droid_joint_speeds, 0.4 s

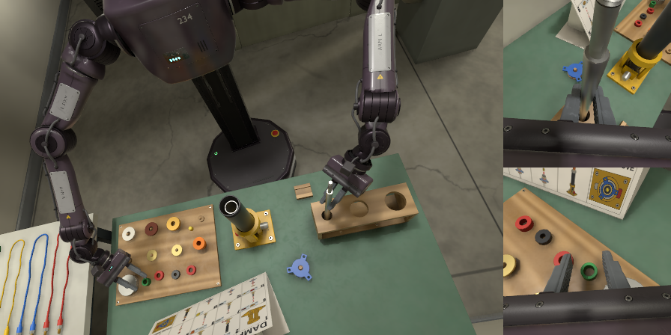R joints 56 52 -103 40 -1 41 -109, 617 -443 772, 57 47 -67, 64 -77 0, 40. L joints 91 63 -110 88 -28 26 -115, 604 233 963, 36 -65 -67, -87 -49 0, 16. Torso joints 764. Base. Camera 816 133 1745, -44 -8 -89, 25 95 -21

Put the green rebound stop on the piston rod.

[0.00, 0.00, 0.00, -0.01, 0.00, 0.00, 0.00, 0.64, 0.41, 0.12, 0.18, 0.17, -0.49, 0.07, 0.12, 1.00, 0.000, 0.000, 0.000, 0.000]
